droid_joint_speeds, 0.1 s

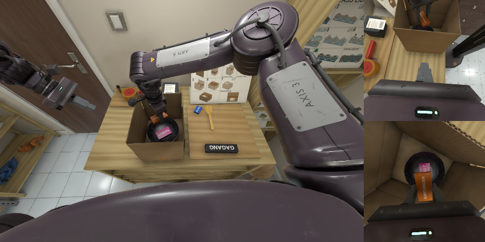R joints 110 -6 -118 77 -64 26 57, 489 70 1003, 0 0 -100, 89 45 0, 39. L joints 121 66 -121 85 -79 46 16, 486 332 1105, -4 -57 -82, -100 7 0, 0. Torso joints 791. Base. Head -6 56. Camera 126 -4 1490, 55 -6 -83, -10 -99 0

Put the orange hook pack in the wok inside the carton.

[-0.45, -0.16, -0.29, -0.26, 0.30, -0.25, -0.02, 0.74, 0.01, 0.01, 0.00, 0.01, -0.01, 0.00, 0.00, 1.00, -0.002, 0.000, 0.000, 0.00, 0.00, 0.00]
